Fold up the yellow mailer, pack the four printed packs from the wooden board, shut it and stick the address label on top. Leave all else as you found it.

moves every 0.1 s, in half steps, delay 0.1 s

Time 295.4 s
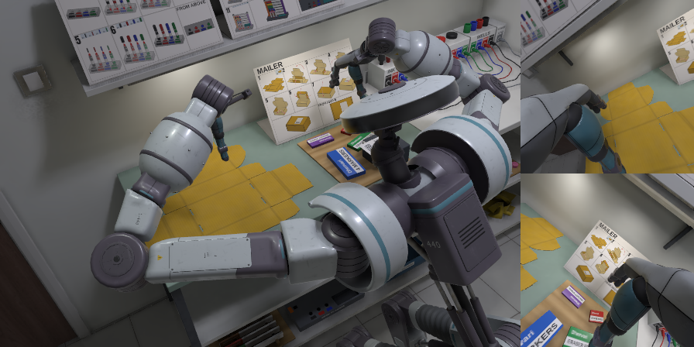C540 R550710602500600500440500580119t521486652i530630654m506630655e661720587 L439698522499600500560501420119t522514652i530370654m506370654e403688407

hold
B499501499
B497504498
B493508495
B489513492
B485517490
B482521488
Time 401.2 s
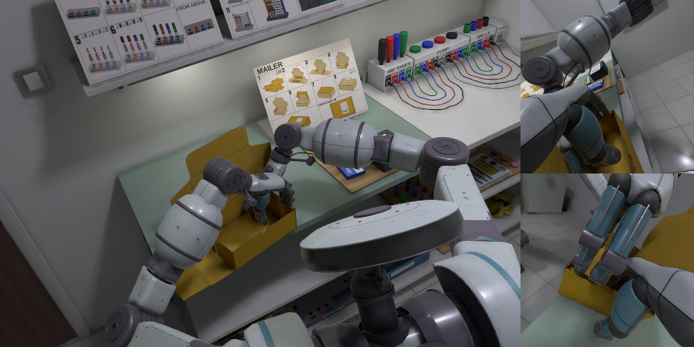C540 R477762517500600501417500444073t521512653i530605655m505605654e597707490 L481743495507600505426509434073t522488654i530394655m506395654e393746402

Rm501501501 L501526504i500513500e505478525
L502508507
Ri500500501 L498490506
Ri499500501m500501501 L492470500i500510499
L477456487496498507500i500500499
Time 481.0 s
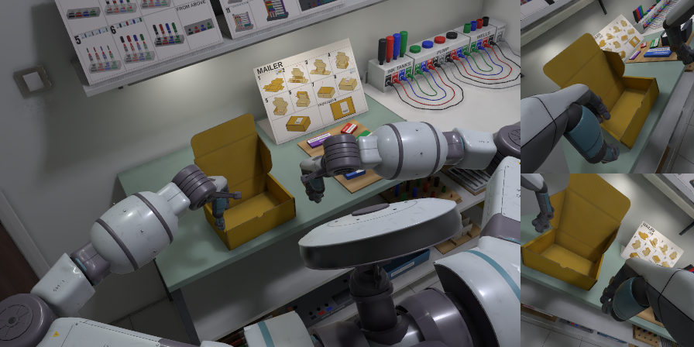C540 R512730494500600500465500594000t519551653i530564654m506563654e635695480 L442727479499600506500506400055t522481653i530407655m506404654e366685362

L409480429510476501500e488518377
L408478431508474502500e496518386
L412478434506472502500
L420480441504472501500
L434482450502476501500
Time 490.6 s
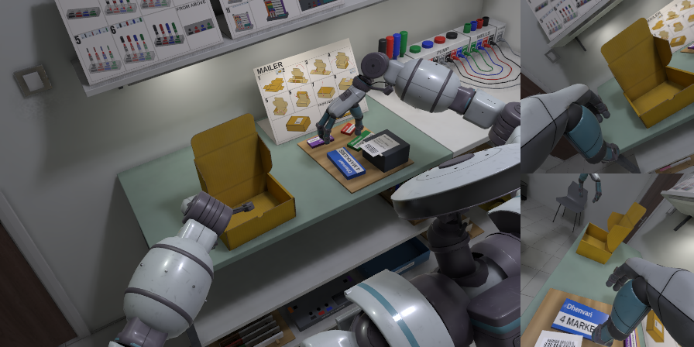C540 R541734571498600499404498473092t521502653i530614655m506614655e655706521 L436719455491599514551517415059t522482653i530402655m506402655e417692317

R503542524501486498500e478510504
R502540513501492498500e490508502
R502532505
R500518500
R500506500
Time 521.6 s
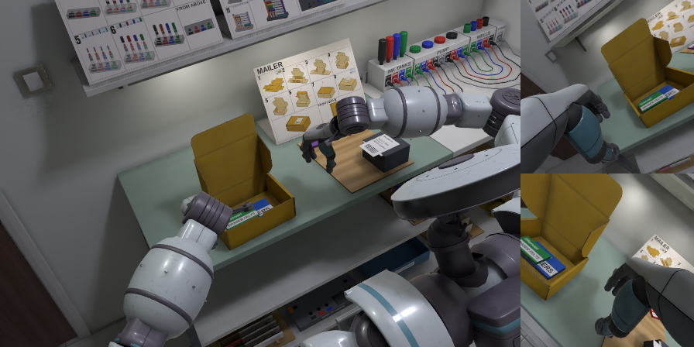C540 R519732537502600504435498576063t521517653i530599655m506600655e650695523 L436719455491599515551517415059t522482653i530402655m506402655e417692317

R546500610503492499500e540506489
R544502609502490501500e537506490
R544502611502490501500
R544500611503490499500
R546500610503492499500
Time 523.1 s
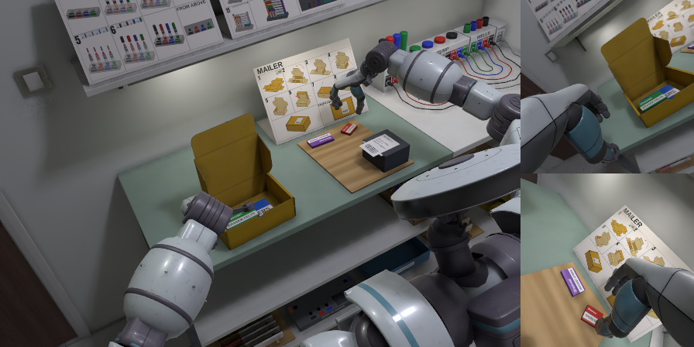C540 R553737617503600507419499558063t521517653i530599655m506600655e653699522 L436719455491599514551517415059t522482653i530402655m506402655e417692317

R504532509
R500518500
R501508498
hold
hold
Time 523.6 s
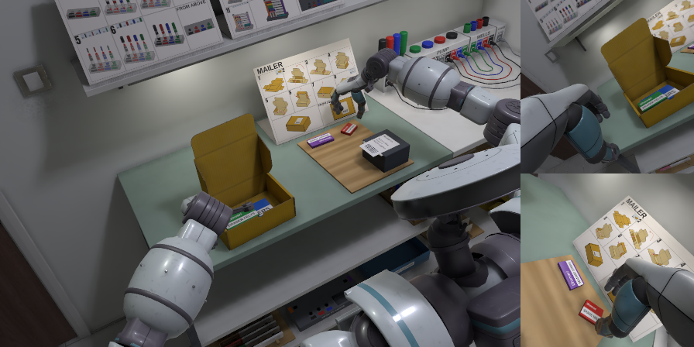C540 R554744620504600508418499557063t521517653i530599655m506600655e652703522 L436719455491599514551517415059t522482653i530402655m506402655e417692317

R501510498500502500500t500503500i500496500m500496500
R502524496500504500500t500502500i500498500m500499500
R502548496500506500500t501508499i500495499m500497499e512512495
R502562496500506500500t500502500i500499500m500498500e508516497
R503566499t500503500i500496500
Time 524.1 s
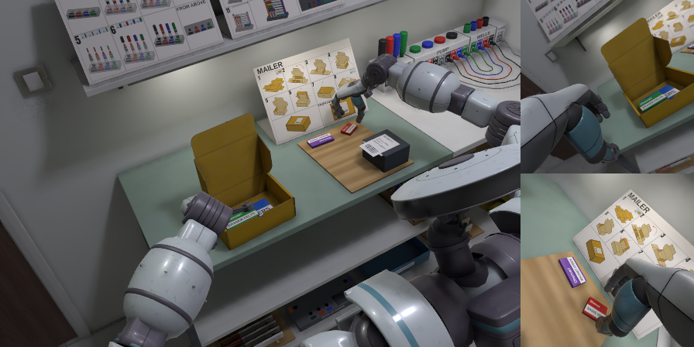C540 R554750619504600508420499560054t522521653i530595654m506597654e653704522 L436719455491599515551517415059t522482653i530402655m506402655e417692317

R501560498t500498500i500501500
R500540500t500499500
R500522500
R500508500
hold
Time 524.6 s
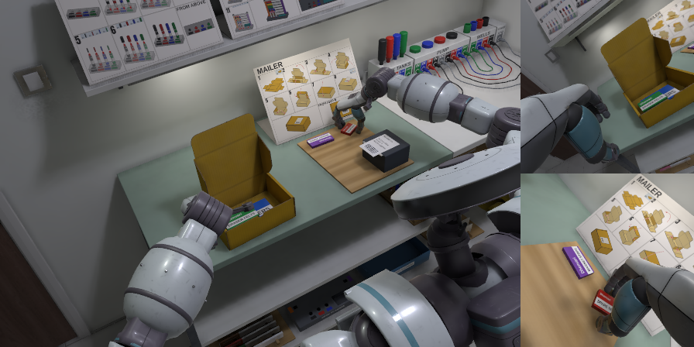C540 R554761619504600508421499561054t522521653i530595654m506596655e654709521 L436719455491599514551517415059t522482653i530402655m506402655e417692317

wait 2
Rt500503500i500497500m500496499
Rt500504500i500496500m500495500
Rm500495500
Rt500504500i500496500m500496500
Rt500504500i500496500m500495500
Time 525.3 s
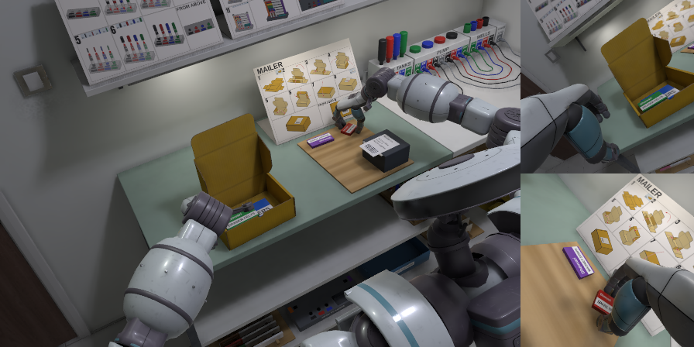C540 R554761619504600508421499561049t521523653i530593654m506591654e654709521 L436719455491599515551517415059t522482653i530402655m506402655e417692317

Ri500496500m500495500
Rt500504500i500496500m500495500
Rt500504500i500496500m500495500
Rt500499500i500495500m500501500
Ri500495500m500501500
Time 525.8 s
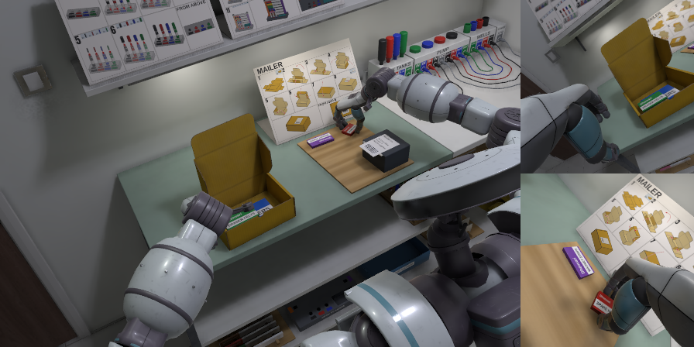C540 R554761619504600508421499561041t521526653i530588654m506585655e654709521 L436719455491599515551517415059t522482653i530402655m506402655e417692317

Ri500495500
Rt500502500i500499500m500499500
Rt501509499i500497499m500497499
Rt502516497i500493498m500495498
Rt502519496i500489497m500494498
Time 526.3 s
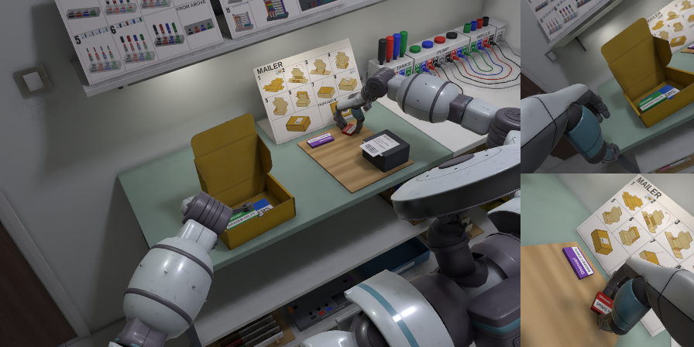C540 R554761619504600508421498561040t521525653i530585655m506585655e654709521 L436719455491599515551517415059t522482653i530402655m506402655e417692317

hold
Rt501517497i500488497m501493498
hold
hold
hold
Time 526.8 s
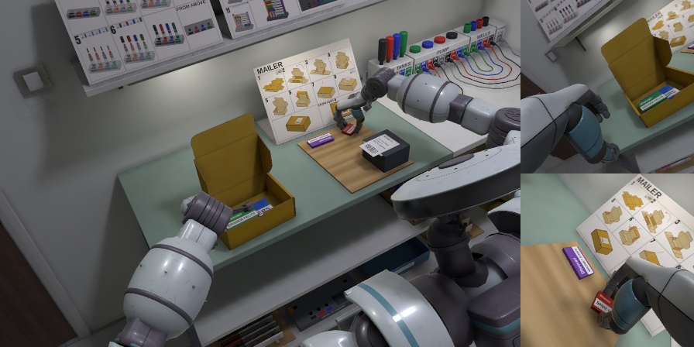C540 R554761619504600508421498561036t522528653i530585654m506584654e654709521 L436719455491599515551517415059t522482653i530402655m506402655e417692317

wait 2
R502502501
R502498501
R500490500
R500474500
R500452500
R500430500e502468501
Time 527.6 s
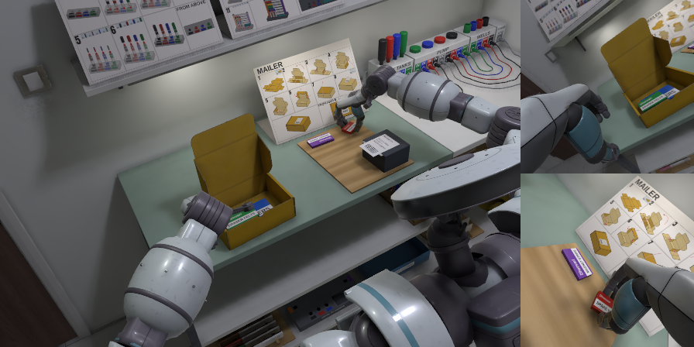C540 R554758619504600508421499561036t521528653i530584654m506584654e654709521 L436719455491599514551517415059t522482653i530402655m506402655e417692317

R498416495e501458503
R495408488500502500500
R490416472
R484434453501504498500
R475456431501506498500
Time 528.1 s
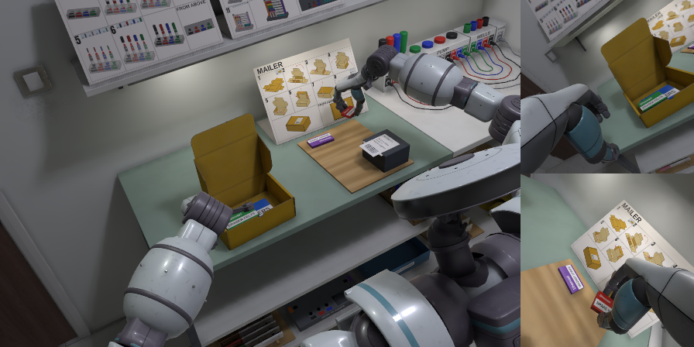C540 R553737615504600508421498562036t521528653i530584654m506584654e655700522 L436719455491599514551517415059t522482653i530402655m506402655e417692317

R470478410498508499500e529486492
R466492396498508499500e532488490
R462498392500508500500e524492492
R461500389500508500500e516496495
R461500389497508501500e508496497
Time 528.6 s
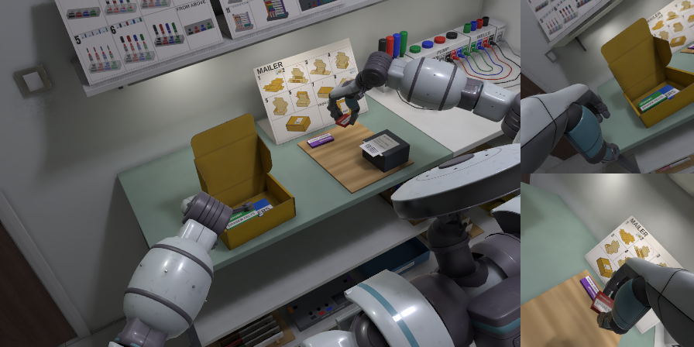C540 R545733592505599509426498567036t521528653i530584654m506584654e662696519 L436719455491599515551517415059t522482653i530402655m506402655e417692317

R463500390497508501500e503496499
R462498392497508501500e497494501
R463500390498508499500e489494503
R463498390498508499500e481494506
R461498389498508499500e473494508
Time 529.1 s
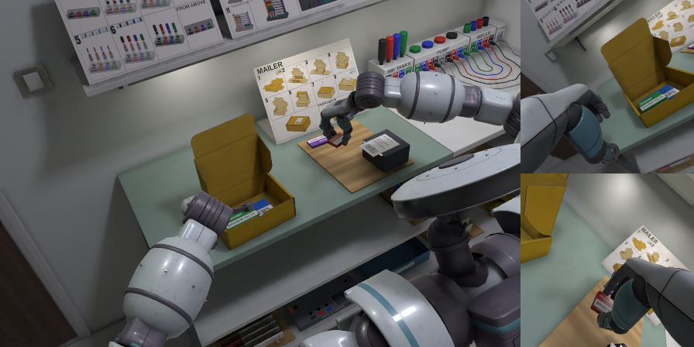C540 R535733564505600508431498572036t521528653i530584654m506584654e663695519 L436719455491599514551517415059t522482653i530402655m506402655e417692317

R460498391498508499500e465492511
R460498391498508499500e460494513
R459500393498510499500e450492514
R453500396498508499500e435492516
R444500405498508499500e424486516
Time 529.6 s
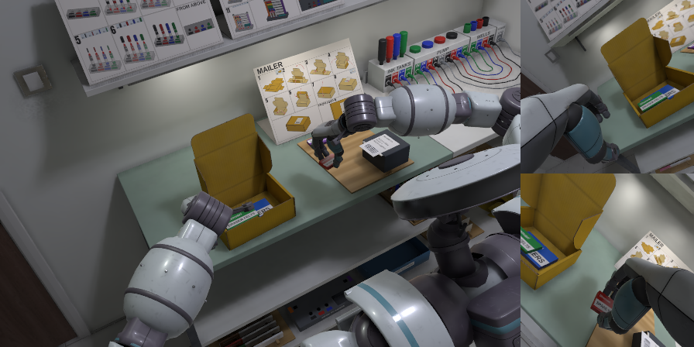C540 R525732536505600507437498578036t521528653i530584654m506584654e655694522 L436719455491599514551517415059t522482653i530402655m506402655e417692317

R432502415499508497500
R420504424501508498500
R409504432500508500500e377498510
R405504436500508500500e374492504
R402504442500508500500e377490499
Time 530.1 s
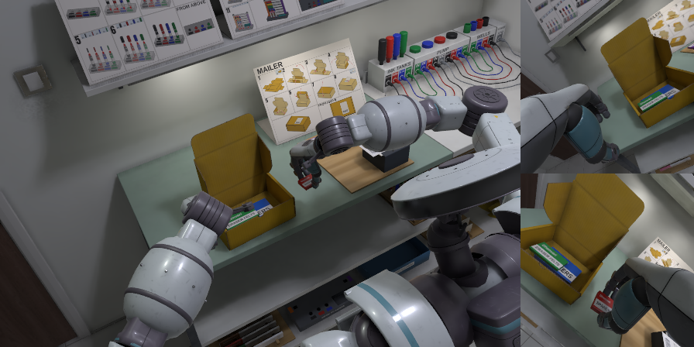C540 R506733516506600506443499582036t521528653i530584654m506584654e630692525 L436719455491599514551517415059t522482653i530402655m506402655e417692317

R403506452500508500500e382494492
R407510471500506500500e396498488
R411512498500504500500
R422514524
R436516541502502501500
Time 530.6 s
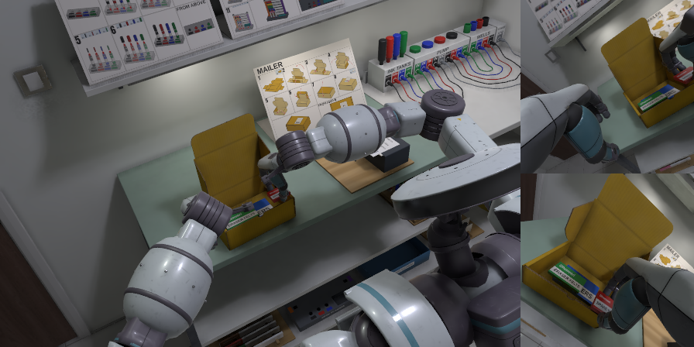C540 R482735509508600505448499585036t521528653i530584654m506584654e602691523 L436719455491599514551517415059t522482653i530402655m506402655e417691317

R454514546
R469508538501500503500e486502497
R483504525
R494500512
hold
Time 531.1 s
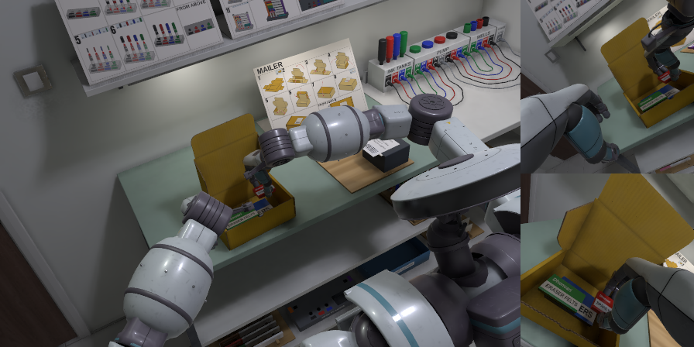C540 R472738517507600505448499586036t521528653i530584654m506584654e594692522 L436719455491599514551517415059t522482653i530402655m506402655e417692317

hold
hold
R497516505
R494534511
R493562514
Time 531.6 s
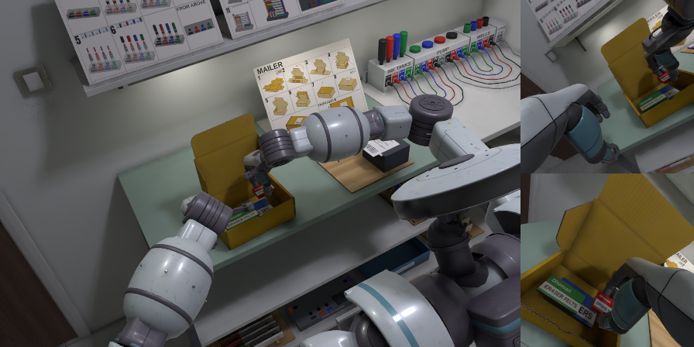C540 R472739518507600506448499586036t521528653i530584654m506584654e594693522 L436719455491599515551517415059t522482653i530402655m506402655e417692317

R493578514e500538500
R496580507e498538499
R499562502e503530499
R501540498
R502522501
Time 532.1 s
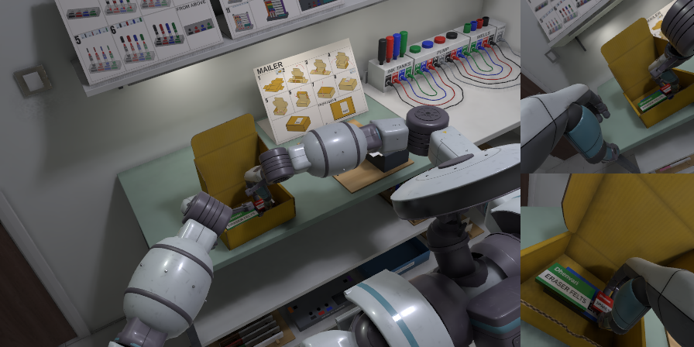C540 R471756520507600506448499586036t521528653i530584654m506584654e593702522 L436719455491599514551517415059t522482653i530402655m506402655e417692317

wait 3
Rt501509498i500495499m500497499
Rt501500500i500500501m500499500
Rt500499500i500501500m500501500
hold
Rt500501500i500502500m500502500
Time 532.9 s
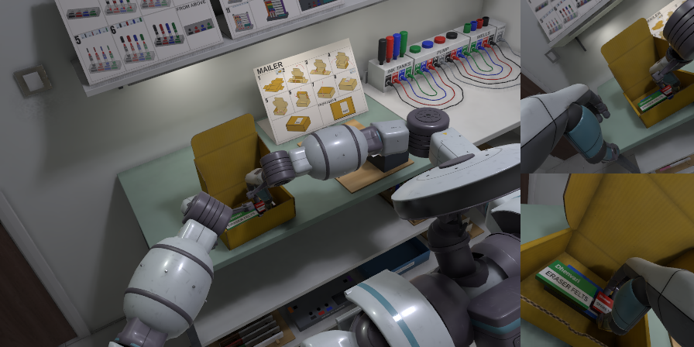C540 R471758520507600506448498586040t522525653i530585654m506585654e594703522 L436719455491599515551517415059t522482653i530402655m506402655e417692317

Rt500499500i500502500
Rt500496500i500506500m500505500
Rt500493500i500511500m500509500
Rt500495500i500512500
Rt500499500i500510500
Ri500506500
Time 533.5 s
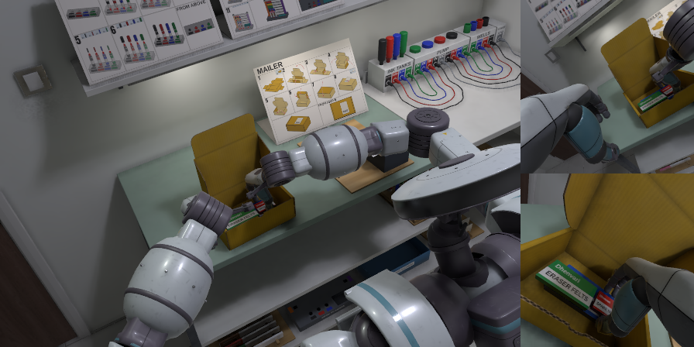C540 R471758520507600506448498586056t521519653i530596654m506595654e594703522 L436719455491599514551517415059t522482653i530402655m506402655e417692317

Ri500499500
Ri500496501
hold
R498498499i500498500
R498494499
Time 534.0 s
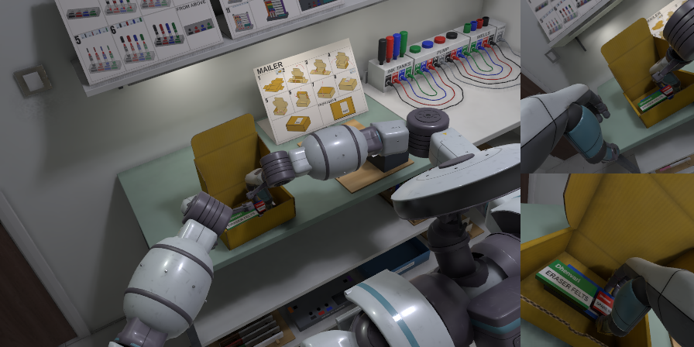C540 R471758520507600506448499586055t521520653i530596655m506595654e594703522 L436719455491599514551517415059t522482653i530402655m506402655e417692317

R500480500
R502464501
R502448501e499470502
R500438500e497462501
R498436499e496464500
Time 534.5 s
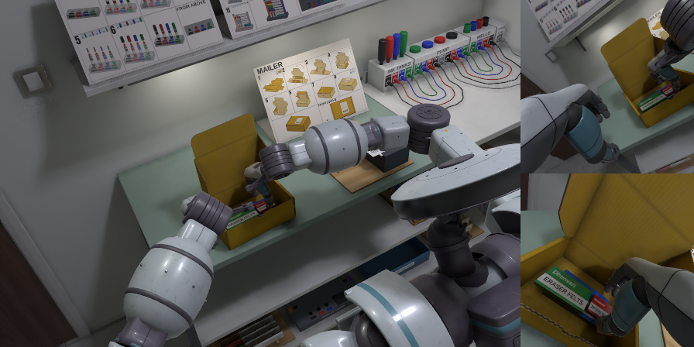C540 R471750520507600506448498586055t521520653i530595654m506595654e594700522 L436719455491599514551517415059t522482653i530402655m506402655e417692317

R498448499e498472499
R500470500
hold
hold
R500500500
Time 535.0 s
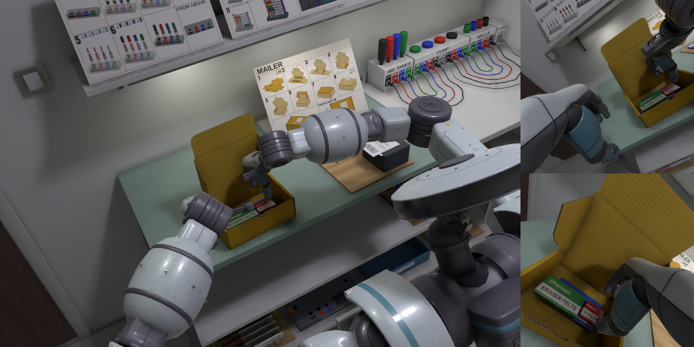C540 R471741520507600506448499585055t521520653i530595654m506595654e593694522 L436719455491599514551517415059t522482653i530402655m506402655e417692317

hold
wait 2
R505496491t500496500i500504500m500504500
R512492477t500493500i500507500m500507500
R521486457t500490500i500510500m500510500
R530482443t500489500i500511500m500511500
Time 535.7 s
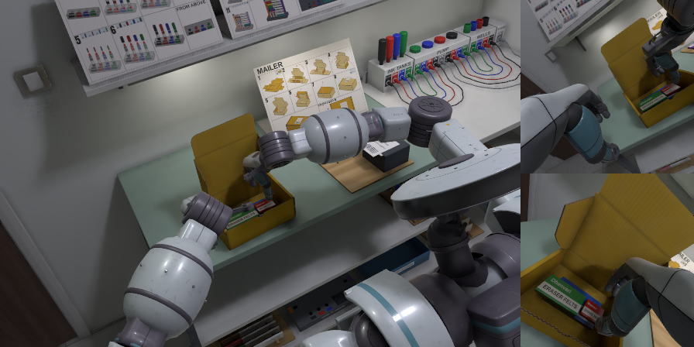C540 R472740518507600506448499586061t521517653i530599654m506599655e594694522 L436719455491599514551517415059t522482653i530402655m506402655e417692317

R543478439500496500500t500489500i500511500m500511500e522484505
R556478448501492498500t500489500i500511500m500511500e537484508
R570480474499486497500t500489500i500510500m500511500e563490513
R580484502498480499500t500489500i500509500m500511500e594496515
R590488531498474499500t500490500i500506501m500509500e623498515
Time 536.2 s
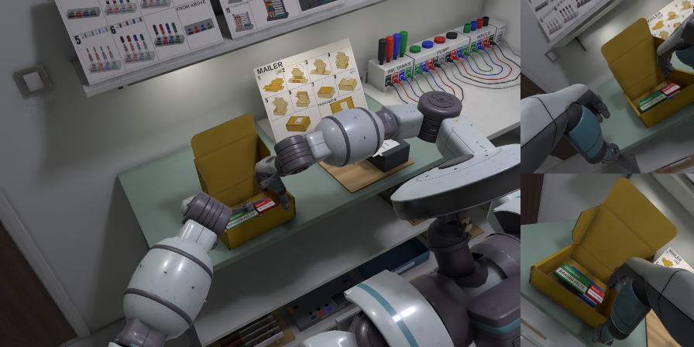C540 R483735505506600507444498583096t521500653i530617655m506616655e602692524 L436719455491599515551517415059t522482653i530402655m506402655e417692317

R596490550498470499500i500505501e639504510
R594494563496468498500i500503500e643512503
R585496570496468498500e632512494
R570496577498466499500e617512489
R555498585498464499500e600512487
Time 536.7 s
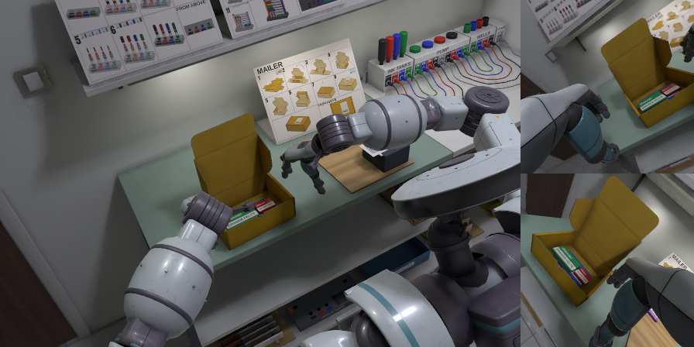C540 R506733517505600508424498565114t521490653i530623656m506625655e634693525 L436719455491599515550517415059t522482653i530402655m506402655e417692316

R539500597498464499500
R527502604497462501500
R520502608499462502500
R519502610499462502500
R518502609500462500500
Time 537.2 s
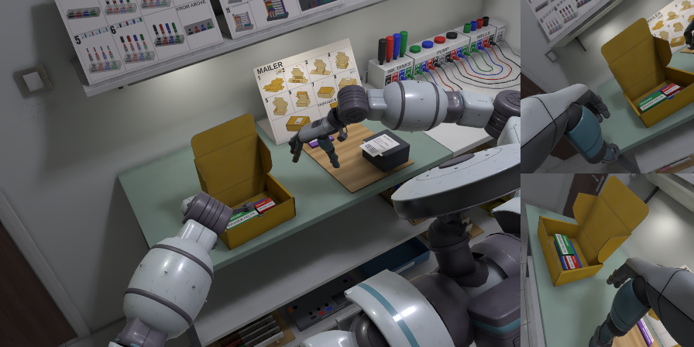C540 R516732541502600508407499537114t521490653i530623656m506625655e652697522 L436719455491599515551517415059t522482653i530402655m506402655e417692316

R518502609500460500500e492510503
R518502609502460501500e479508505
R518502609502462501500
R516500608500462500500
R518504609500460500500
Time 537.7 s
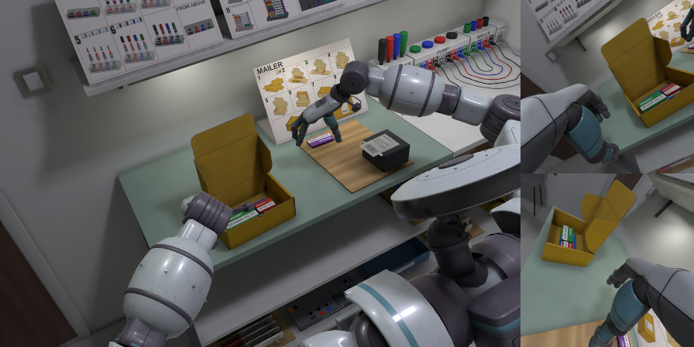C540 R520733569499600509400498504114t521490653i530623656m506625655e648700523 L436719455491599515551517415059t522482653i530402655m506402655e417692317

R517500610500460500500
R516504608503462499500
R515512596504466497500e400484506
R512524581504472497500e398480505
R509534561502478496500
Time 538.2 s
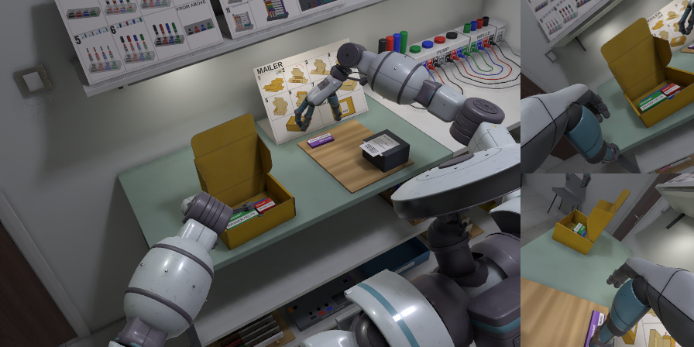C540 R525734596495600507405497470114t521490653i530623656m506625655e627701526 L436719455491599514551517415059t522482653i530402655m506402655e417692317

R505542541502486496500
R502540522504492497500
R503530508
R502516501
hold
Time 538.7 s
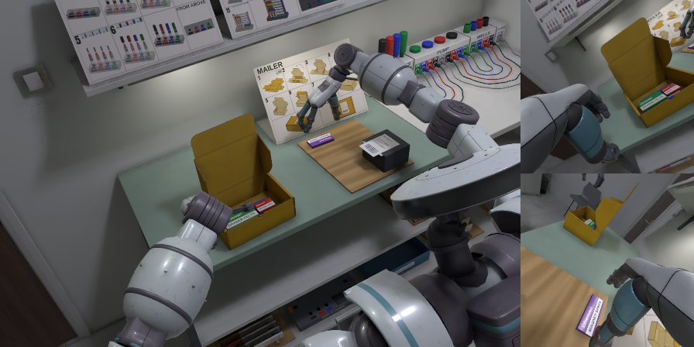C540 R526743605495600507409498459114t521490653i530623656m506625655e613701525 L436719455491599514551517415059t522482653i530402655m506402655e417692317

hold
hold
hold
R497512501
R496528503
